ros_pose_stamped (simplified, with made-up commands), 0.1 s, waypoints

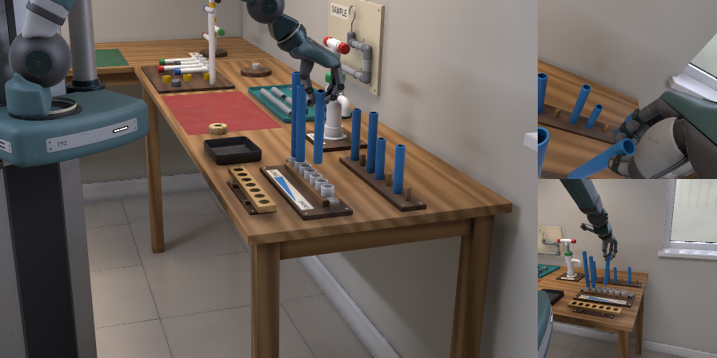R 359 480 1025, -13 16 -98, 76 65 1, 13, tips 16 32 124, 24 60 125, 6 60 125. Base. Camera 1358 -743 1408, -64 68 -34, 73 69 0
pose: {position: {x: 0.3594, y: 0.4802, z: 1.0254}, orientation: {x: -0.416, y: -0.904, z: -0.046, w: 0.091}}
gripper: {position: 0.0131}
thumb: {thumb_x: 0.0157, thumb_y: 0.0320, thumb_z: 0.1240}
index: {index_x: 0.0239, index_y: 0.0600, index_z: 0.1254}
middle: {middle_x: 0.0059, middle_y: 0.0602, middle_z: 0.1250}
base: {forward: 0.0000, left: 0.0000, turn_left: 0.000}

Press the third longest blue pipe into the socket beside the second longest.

pose: {position: {x: 0.3308, y: 0.4735, z: 1.0178}, orientation: {x: -0.420, y: -0.900, z: -0.055, w: 0.106}}
gripper: {position: 0.0000}
thumb: {thumb_x: 0.0157, thumb_y: 0.0490, thumb_z: 0.1190}
index: {index_x: 0.0220, index_y: 0.0503, index_z: 0.1222}
middle: {middle_x: 0.0055, middle_y: 0.0526, middle_z: 0.1215}
base: {forward: 0.0009, left: 0.0000, turn_left: -0.001}
